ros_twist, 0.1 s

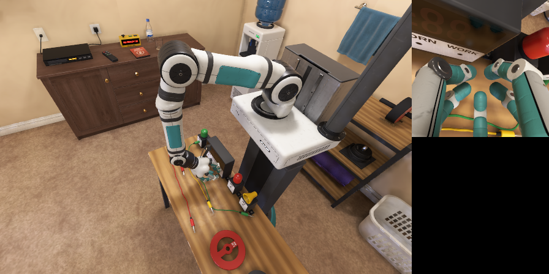R 245 -23 84, -69 17 -71, 44 87 -22, 26, tips 0 -22 146, 21 -7 146, 12 17 146, -12 17 146, -20 -6 146. Base. Camera 555 425 931, -32 -60 -73, -91 41 6

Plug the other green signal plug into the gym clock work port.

twist: {linear: {x: -0.025, y: 0.221, z: -0.025}, angular: {x: -0.01, y: -0.09, z: -0.24}}
gripper: {position: 0.030}
thumb: {thumb_x: 0.000, thumb_y: 0.000, thumb_z: 0.000}
index: {index_x: 0.000, index_y: 0.000, index_z: 0.000}
middle: {middle_x: 0.000, middle_y: 0.000, middle_z: 0.000}
ring: {ring_x: 0.000, ring_y: 0.000, ring_z: 0.000}
little: {little_x: 0.000, little_y: 0.000, little_z: 0.000}
cmd_vel: {linear: {x: 0.000, y: 0.000}, angular: {z: 0.00}}
